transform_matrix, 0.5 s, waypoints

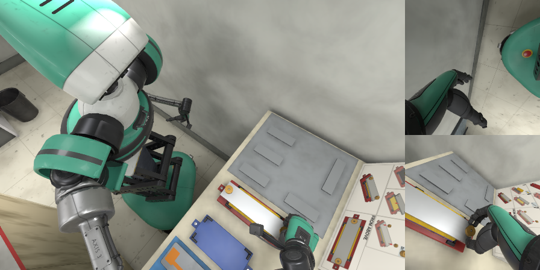R 599 -264 915, -1 0 -100, 56 83 -1, 34, tips 11 22 124, 24 71 125, 6 71 125, -9 40 60, -21 40 55. L 96 308 605, -80 -2 -60, -51 -51 69, 96, tips 15 12 123, 21 -106 124, 4 -106 125, -13 -107 122, -28 -104 102. Base. Camera 385 -340 1574, -10 50 -86, 99 13 -4
right matrix: -0.831 0.556 -0.007 0.599 0.556 0.831 -0.004 -0.264 0.003 -0.007 -1.000 0.915; gripper: 0.034; thumb: 0.011 0.022 0.124; index: 0.024 0.071 0.125; middle: 0.006 0.071 0.125; ring: -0.009 0.040 0.060; little: -0.021 0.040 0.055
left matrix: 0.316 -0.511 -0.800 0.096 -0.862 -0.507 -0.016 0.308 -0.397 0.694 -0.600 0.605; gripper: 0.096; thumb: 0.015 0.012 0.123; index: 0.021 -0.106 0.124; middle: 0.004 -0.106 0.125; ring: -0.013 -0.107 0.122; little: -0.028 -0.104 0.102
base: 0.000 0.000 0.000

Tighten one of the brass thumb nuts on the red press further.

right matrix: -0.994 -0.111 -0.003 0.599 -0.111 0.994 0.000 -0.263 0.003 0.000 -1.000 0.913; gripper: 0.036; thumb: 0.015 0.021 0.124; index: 0.024 0.072 0.125; middle: 0.007 0.073 0.125; ring: -0.010 0.040 0.065; little: -0.021 0.040 0.059
left matrix: 0.316 -0.510 -0.800 0.096 -0.862 -0.507 -0.017 0.308 -0.397 0.695 -0.600 0.605
